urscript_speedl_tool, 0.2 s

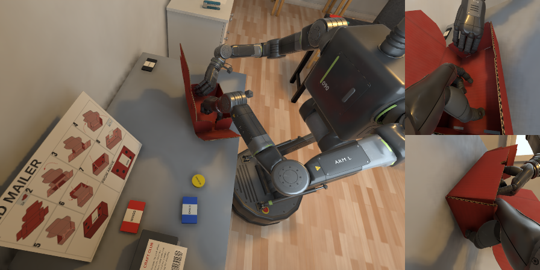R 54 713 732, -70 69 -18, 21 -4 -98, 6, tips 16 37 123, 21 58 125, 4 57 125, -13 56 121, -28 57 109. L 116 698 577, 0 100 0, 56 -1 -83, 41, tips 15 -8 124, 15 -85 125, 7 -44 74, -10 -40 66, -21 -39 60. Base. Camera 1503, 9 83 55, 99 -10 0

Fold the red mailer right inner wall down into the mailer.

speedl(in_tool([0.000, 0.000, 0.000, 0.00, 0.00, 0.00]), a=5) # right
rq_move(255) # right
set_thumb([0.000, 0.000, 0.000]) # right
set_index([0.000, 0.000, 0.000]) # right
set_middle([0.000, 0.000, 0.000]) # right
set_ring([0.000, 0.000, 0.000]) # right
set_little([0.000, 0.000, 0.000]) # right
speedl(in_tool([0.002, 0.004, 0.063, 0.00, 0.00, 0.00]), a=5) # left
rq_move(146) # left
set_thumb([0.000, 0.000, 0.000]) # left
set_index([0.000, 0.000, 0.000]) # left
set_middle([0.000, 0.000, 0.000]) # left
set_ring([0.000, 0.000, 0.000]) # left
set_little([0.000, 0.000, 0.000]) # left
set_base([0.000, 0.000, 0.00])
